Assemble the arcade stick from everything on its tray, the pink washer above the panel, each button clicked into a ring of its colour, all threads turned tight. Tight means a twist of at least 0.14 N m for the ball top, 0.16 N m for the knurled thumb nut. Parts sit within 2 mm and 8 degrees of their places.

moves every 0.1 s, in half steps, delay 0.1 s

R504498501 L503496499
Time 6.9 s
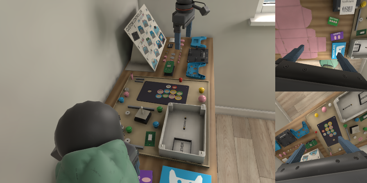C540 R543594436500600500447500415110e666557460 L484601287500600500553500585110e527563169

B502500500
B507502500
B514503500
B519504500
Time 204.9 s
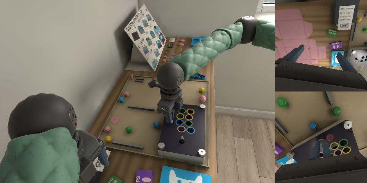C540 R520644372499600500553500585010e618594453 L465601293500600500553500585110e508564176

R502522501
R503526502
hold
R502516501
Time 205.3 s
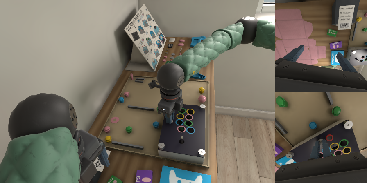C540 R520645372499600500553500585011e618595453 L465601293500600500553500585110e508564176

R502508501
R503500499
R504492501
hold
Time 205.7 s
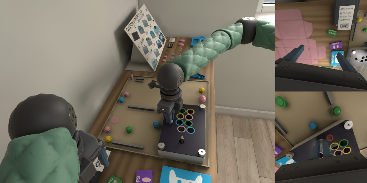C540 R520644372500600500553500585011e617595453 L465602293501600500553500585110e508564176

R502490501
hold
hold
hold
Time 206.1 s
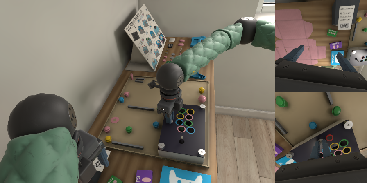C540 R520644372500600500553500585011e617595453 L465601293500600500552500585110e509564176

R502490501500500500510
R502490501500500500507
hold
hold
hold
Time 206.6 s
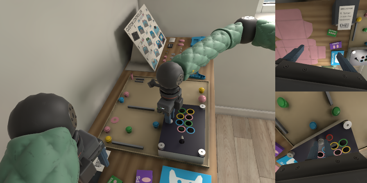C540 R520643373500600500553500585017e617594453 L465601293500600500553500585110e509564176

R503490499500498500500
R499478502500496500514
R484476506500486500500
R470482509500476500500
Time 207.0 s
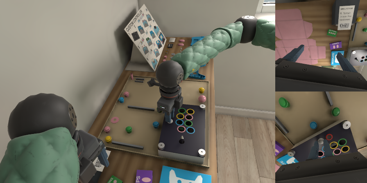C540 R520641373500600500552500585018e617593453 L465601293500600500553500585110e508564176

R461494512499470502500
R458508515499470502500
R462520513500472500500
R470526509500476500500
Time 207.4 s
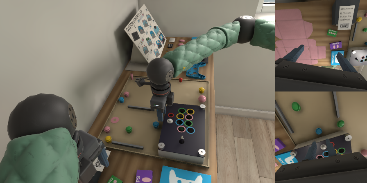C540 R511641375500600500533500594032e613592450 L465601293500600500553500585110e508564176

R482524505502484501500
R495516504
R500508500499498502500
R502502501
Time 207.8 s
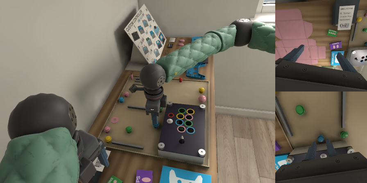C540 R506646377500600500521499598032e611594448 L465601293500600500553500585110e508564176

R502500501
hold
hold
hold
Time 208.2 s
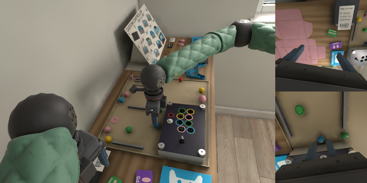C540 R506647377500600500521500598032e611595448 L465601293500600500553500585110e509564176

R503504499500484500500
R504514498500470500500
R503518499500474500500
R503516499500486500500
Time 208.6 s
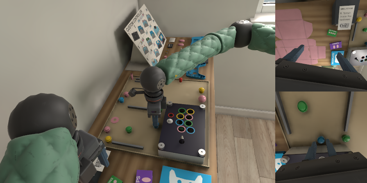C540 R506649376500600500507500600032e611596448 L465601293500600500553500585110e508564176

R503512499
R503506499
R502502501
R502500501502500501468
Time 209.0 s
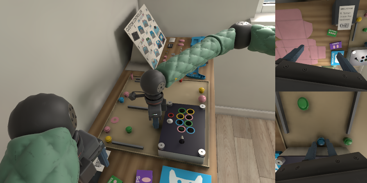C540 R506652376500600500504500600032e611597448 L465601293500600500553500585110e508564176

hold
hold
hold
hold
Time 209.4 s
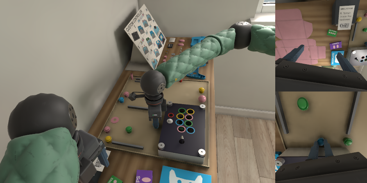C540 R506652376500600500504500600018e611597448 L465601293500600500553500585110e508564176

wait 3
R503486499
R504472501
R508456498
R514440497
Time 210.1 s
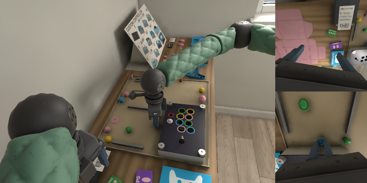C540 R506650376500600500504500600018e611596448 L465601293500600500553500585110e508564176

R526432494
R543434490
R563452485e524480519
R578478481498500499500
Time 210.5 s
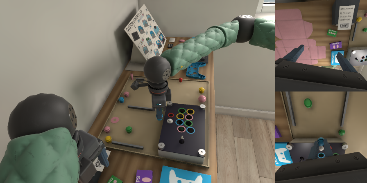C540 R512637375499600501504499600018e613590450 L465601293500600500553500585110e509564176

R576496481
R562504484
R540510491
R522512496
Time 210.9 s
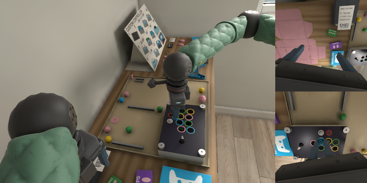C540 R527635371500600500504500600018e620589455 L465601293500600500553500585110e509564176

R511510498
R506504499
R503500499
hold
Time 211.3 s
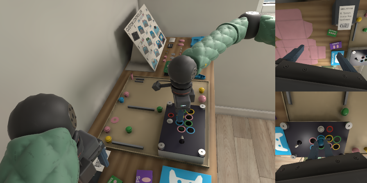C540 R529637370500600500504500600018e622591456 L465601293500600500553500585110e508565176

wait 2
R503502499
R503508499
R503508502
R503506502
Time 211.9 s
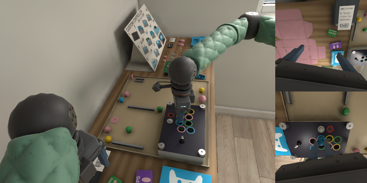C540 R529639370500600500504500600018e622591456 L465601293500600500553500585110e508565176

R503506499
R503506499
R502504501
R502504501
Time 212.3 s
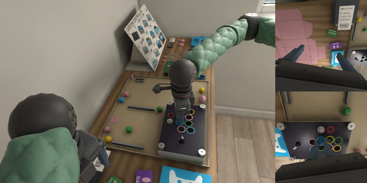C540 R530641370500600500504500600018e622592456 L465601293500600500553500585110e508565176

R503504499
hold
hold
R502498501
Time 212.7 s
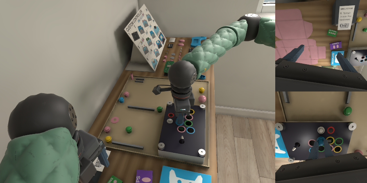C540 R529642370500600500504500600018e622593456 L465601293500600500553500585110e508565176

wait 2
R503504499
R503512499
R502516501
R502516501
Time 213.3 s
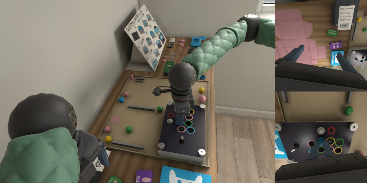C540 R529644370500600500504500600018e622594456 L465601293500600500553500585110e508565176

R504518501
R503524502
R502526501
R502526501
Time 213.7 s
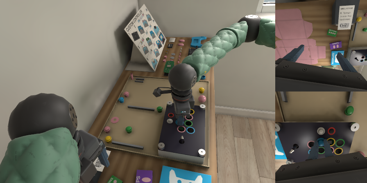C540 R529644370500600500504500600018e622595456 L465601293500600500553500585110e508564176

R502518501
R502508501
R502500501
R503494499
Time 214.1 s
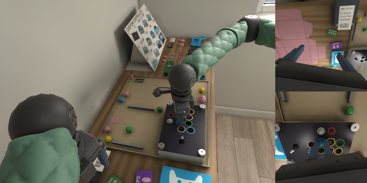C540 R529644370500600500504500600018e622595456 L465602293501600500553500585110e508565176

hold
R502492501
hold
hold
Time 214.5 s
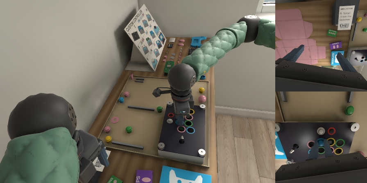C540 R529644370500600500504500600018e622595456 L465601293500600500553500585110e508565176

hold
R502492501500500500510
R502492501500500500507
hold
hold
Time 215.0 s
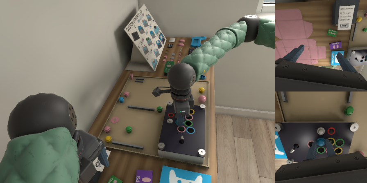C540 R529644370500600500503500600028e622594456 L465601293500600500553500585110e508564176

R504496501
R503488499
R499478504501500503507
R491474520
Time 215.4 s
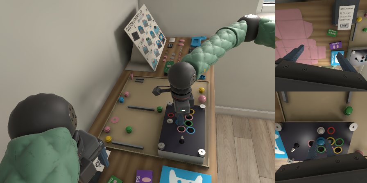C540 R529642370500600500504500600025e622594456 L465601293500600500553500585110e508565176

R480476540500500500500
R470484552
R466490557
R467494560e500496500
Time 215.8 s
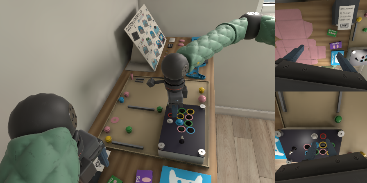C540 R524639379500600500504500600032e623592457 L465601293500600500553500585110e508564176

R466496561e500498500
R468502558e497506498
R468512554e493512495
R475524544e492514494
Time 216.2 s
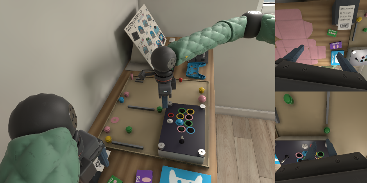C540 R516639392500600500504500600032e624591458 L465601293500600500553500585110e509564176

R483534532
R492528519
R497518508
R502508501
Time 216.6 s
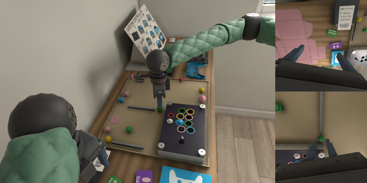C540 R512646398500600500504500600032e624593457 L465601293500600500553500585110e509564176

R503502499
hold
hold
R502498501
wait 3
R503506499
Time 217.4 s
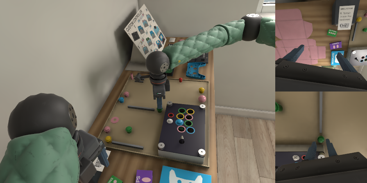C540 R512647398500600500504500600032e624594457 L465601293500600500553500585110e509564176

R504514498
R503518499
R503516499
R503512499
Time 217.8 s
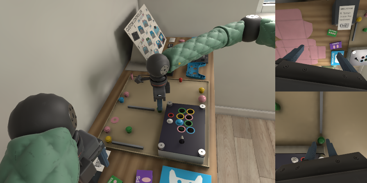C540 R512650398500600500504500600032e624595457 L465601293500600500553500585110e509564176

R503506499
R502502501
hold
R503498499500500500468
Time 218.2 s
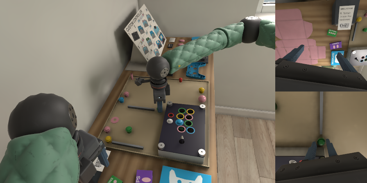C540 R512652398500600500504500600032e624597457 L465601293500600500553500585110e509564176

hold
hold
hold
hold
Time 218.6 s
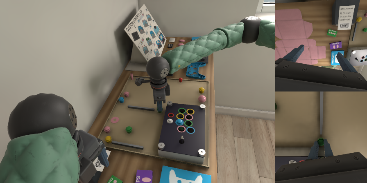C540 R512652398500600500503500600019e624597457 L465601293500600500553500585110e509564176

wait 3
R502486501
R503472499
R507454497
R512442496
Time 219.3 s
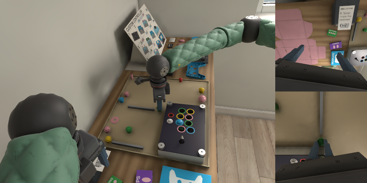C540 R512650398500600500504500600018e624595457 L465601293500600500553500585110e509564176

R516434494
R520434489
R534450482
R551472474
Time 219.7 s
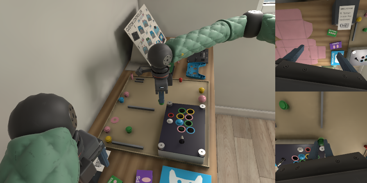C540 R515637396500600500504500600018e625590458 L465601293500600500553500585110e509564175

R559488470
R561496467
R557506469
R552510473e516506508
